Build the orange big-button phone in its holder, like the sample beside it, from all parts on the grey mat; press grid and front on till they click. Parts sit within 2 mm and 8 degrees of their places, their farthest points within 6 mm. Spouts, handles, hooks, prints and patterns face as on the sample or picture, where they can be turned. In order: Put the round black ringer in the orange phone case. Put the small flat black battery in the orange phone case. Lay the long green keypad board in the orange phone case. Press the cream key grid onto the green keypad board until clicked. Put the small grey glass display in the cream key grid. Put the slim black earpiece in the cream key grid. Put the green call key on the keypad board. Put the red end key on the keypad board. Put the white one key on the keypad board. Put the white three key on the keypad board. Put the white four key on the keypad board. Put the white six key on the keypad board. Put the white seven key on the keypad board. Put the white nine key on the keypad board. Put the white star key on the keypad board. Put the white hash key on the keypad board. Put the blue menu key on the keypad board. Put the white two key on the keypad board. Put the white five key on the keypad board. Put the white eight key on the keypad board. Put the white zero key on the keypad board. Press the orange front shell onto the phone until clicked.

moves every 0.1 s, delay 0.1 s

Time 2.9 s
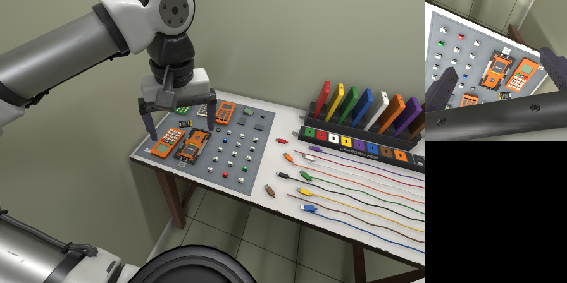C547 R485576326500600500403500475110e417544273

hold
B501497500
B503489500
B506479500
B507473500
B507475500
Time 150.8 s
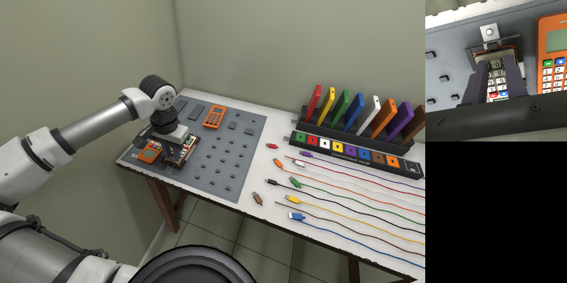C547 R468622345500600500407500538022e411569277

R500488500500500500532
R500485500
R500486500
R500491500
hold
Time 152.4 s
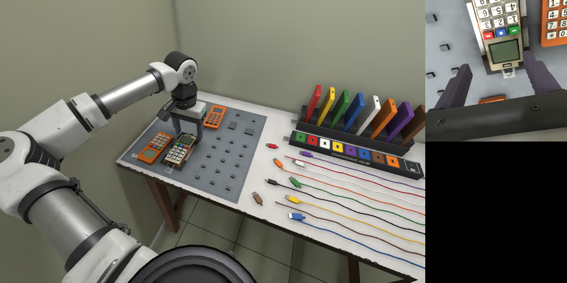C547 R481617366500600499407500535069e423565299

R528502545
R528502546500498500500
R528503545
R525505541501498500500
R522508535
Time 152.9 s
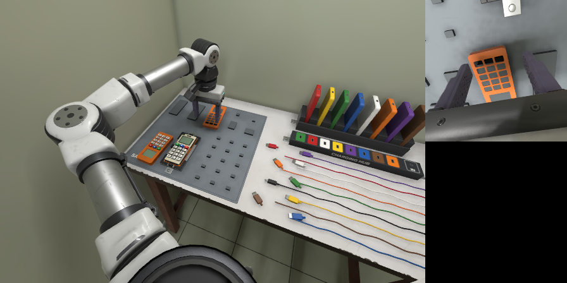C547 R495618389500600499405500532069e441566318

R514510523501499500500
R507511512501499500500
R501508504
hold
R500500500500500500500
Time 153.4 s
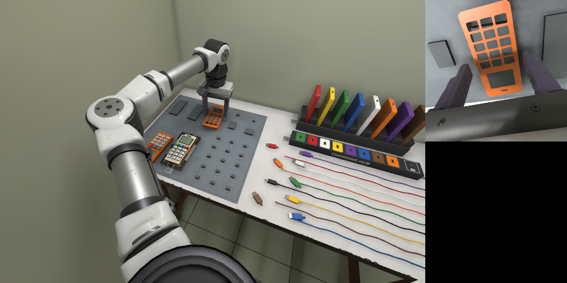C547 R502622400500600500405500531069e451568325

hold
hold
R499503499
R498507498
R498509498
R499507500
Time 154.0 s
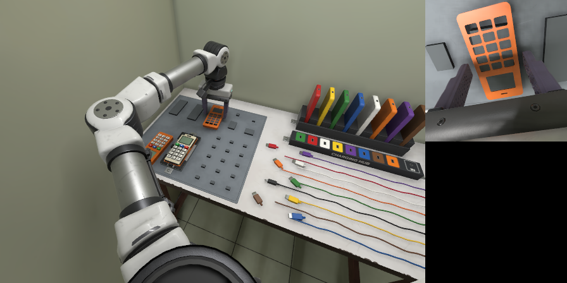C547 R501624399500600500405500531069e451569325

R500504500
hold
hold
R500500500500500501479
hold
R500500500500500500500
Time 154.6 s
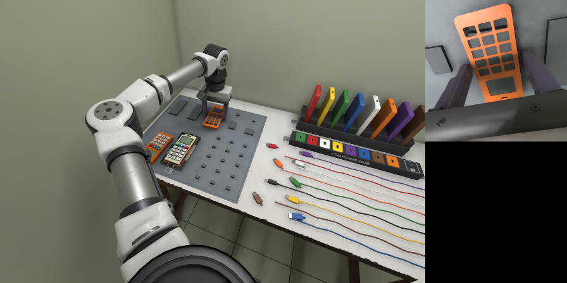C547 R501626399500600500405500531069e450570325

R500500500
hold
hold
R500499500
R500494500
R499487498
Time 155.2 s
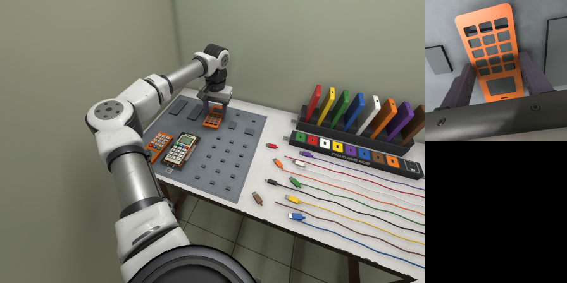C547 R501626399500600500405500531058e450569325

R493480490
R486478479500501500500
R478484467501502500500
R472493458501502501500
R469498454501502501500
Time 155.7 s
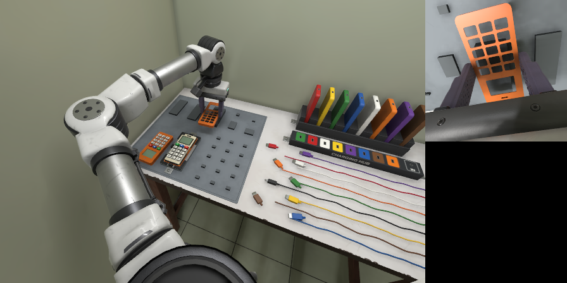C547 R496617392500600501405499532058e443565319

R469500453
R470500454500502500500
R470501454501502500500
R472501457501502501500
R475502462500502501500
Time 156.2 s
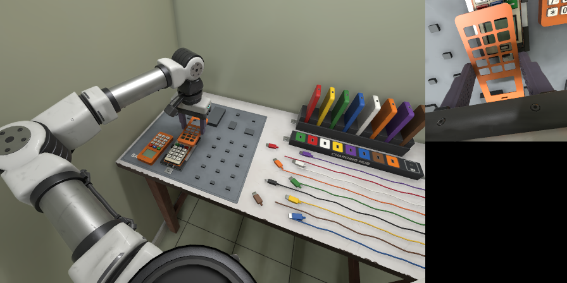C547 R481617369499600504406497535058e423564299

R482505473500502501500
R489507484500502500500
R495505493
hold
hold
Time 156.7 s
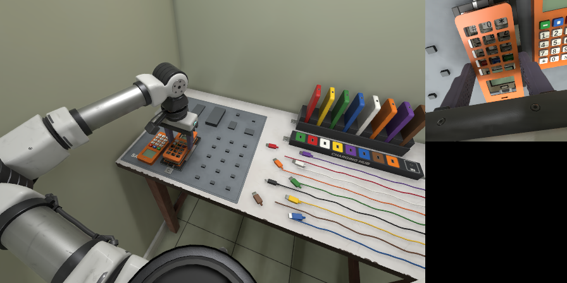C547 R473619356498600505407496538058e415565286

hold
R500504500
R500508500
R500509500501500500500
R500506500
R500503501
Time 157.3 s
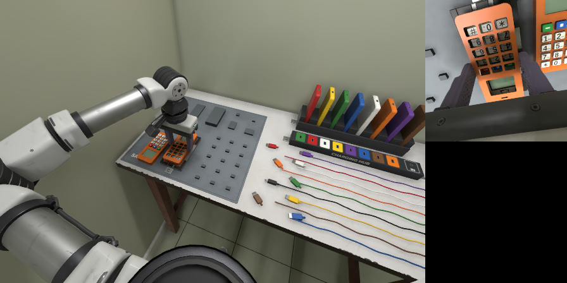C547 R473621356498600504407496538058e415566286

R499502503
R499503503498500499500
R500504501497500498500
R500504499498500498500
R500502497
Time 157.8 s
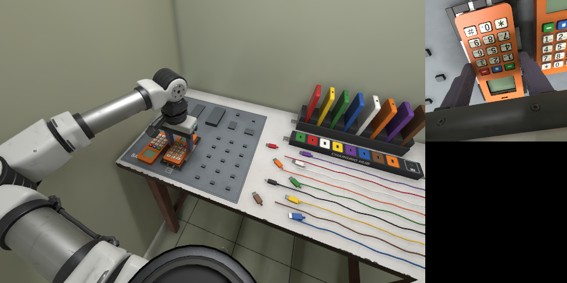C547 R473623357499600503407498538058e415568287

R500502497499500500500
R500503498498500501500
R500505499
R500507499498500500500
R500510500
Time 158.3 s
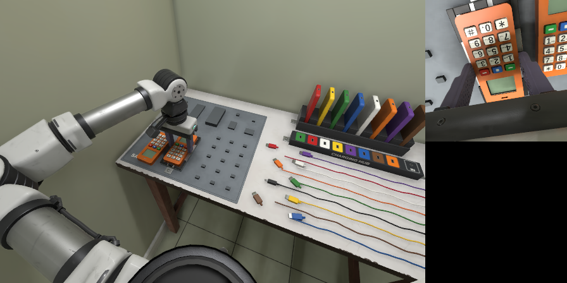C547 R473624357499600502407499538058e415568287

R500513500
hold
hold
R500507500
R500502500499500500511
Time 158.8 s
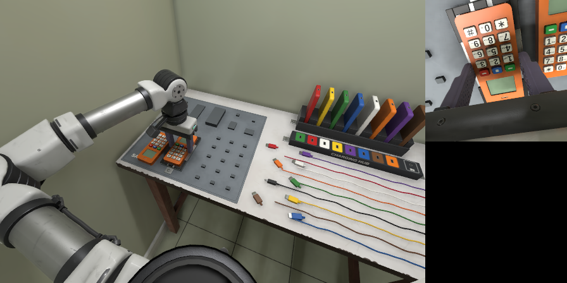C547 R473624357500600501407499538058e415568288

R500501500
hold
R500501500
hold
hold
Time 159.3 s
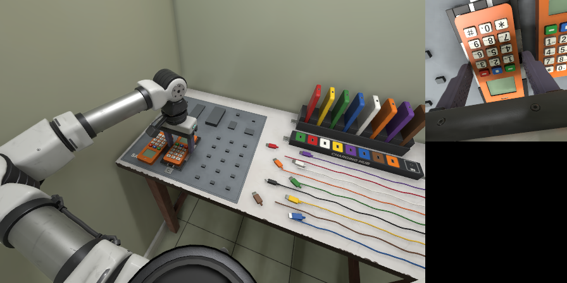C547 R473624357500600500407500538069e416568288

hold
hold
R500495500
R500488499500500500521
R499477497
R497468495
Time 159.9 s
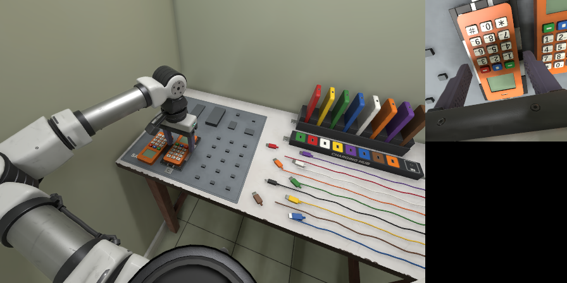C547 R473621356500600500407500538069e416567288

R496463492
R496465490
R497474491
R498484494
R499493497
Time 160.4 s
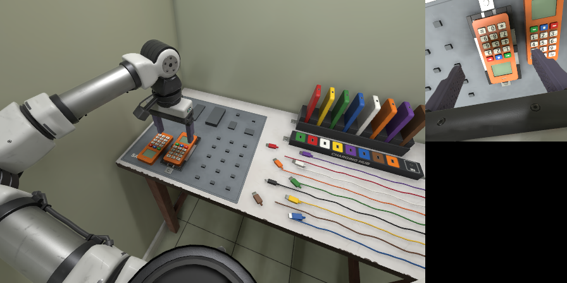C547 R471605353500600500407500538090e415559284

hold
hold
R500500500
hold
hold
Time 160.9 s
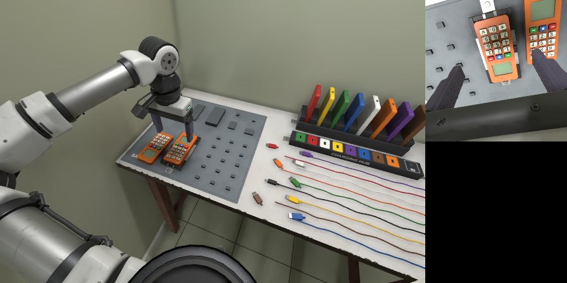C547 R471604352500600500407500538090e415558283

hold
hold
hold
hold
hold
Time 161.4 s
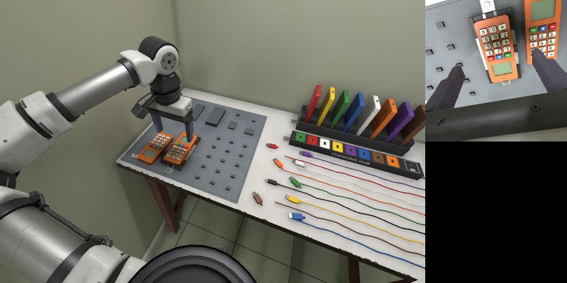C547 R471604352500600500407500538090e415558283

done
